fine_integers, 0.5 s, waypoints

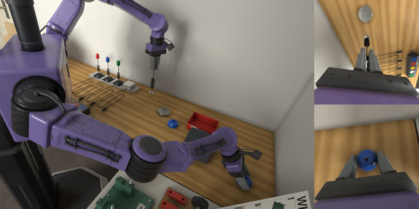R 723 -438 18, 47 -44 -77, -69 -73 0, 56. L 531 139 245, 0 0 -100, -97 -26 0, 10. Base. Camera 193 -675 627, 35 74 -57, 93 -35 11
72291,-43803,1823,25421,-10091,9250,5550,53129,13945,24466,-24890,19166,-15,1021,0,0,0

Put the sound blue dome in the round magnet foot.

71534,-39362,7933,26381,-8442,9607,4572,53132,13944,24490,-24889,19166,-14,0,36,-1,-4
